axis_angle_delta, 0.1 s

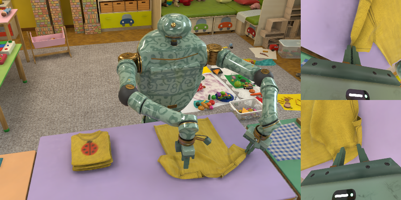R 645 -93 805, 0 0 -100, 99 -15 0, 36. L 614 236 767, -22 -15 -97, -80 -53 26, 3. Base. Camera 1423 -425 1683, -81 19 -55, 23 97 -1

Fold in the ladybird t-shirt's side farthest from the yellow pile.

right position: -0.9 -1.3 0.1; rotation: 0.00 0.01 -1.00 7.5
left position: 0.0 0.0 0.0; gripper: 0.0
